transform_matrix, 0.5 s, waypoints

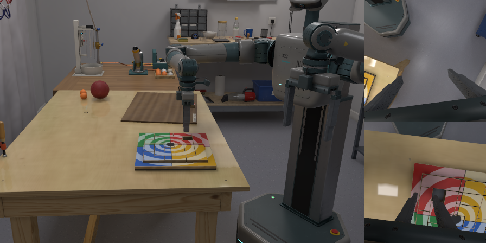R 570 -193 66, 0 0 -100, 54 84 0, 44. L 603 427 258, 0 0 -100, 0 100 0, 128. Base. Camera 1484 1032 620, -56 -76 -33, -81 58 2
right matrix: -0.843 0.537 0.000 0.570 0.537 0.843 -0.003 -0.193 -0.002 -0.003 -1.000 0.066; gripper: 0.044
left matrix: -1.000 -0.001 -0.002 0.603 -0.001 1.000 0.000 0.427 0.002 0.000 -1.000 0.258; gripper: 0.128
base: 0.000 0.000 0.000

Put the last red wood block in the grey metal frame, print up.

right matrix: -0.848 0.530 -0.004 0.457 0.530 0.848 0.001 -0.328 0.004 -0.001 -1.000 0.092; gripper: 0.053
left matrix: -1.000 -0.001 -0.002 0.602 -0.001 1.000 0.000 0.426 0.002 0.000 -1.000 0.259
